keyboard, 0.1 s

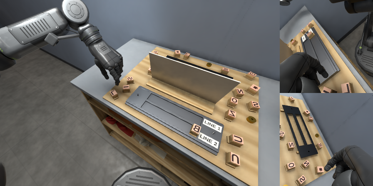R 437 167 196, 0 100 0, -6 0 100, 25, tips 15 19 125, 15 74 125, 6 43 74, -10 40 66, -22 39 60. L -115 307 321, 1 100 1, -79 0 61, 25, tips 15 -19 124, 15 -75 125, 6 -43 74, -10 -40 66, -22 -39 60. Base. Head 7 42. Camera 1273, -1 77 63, 100 2 0

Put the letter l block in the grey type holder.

L> d1 f5 e4
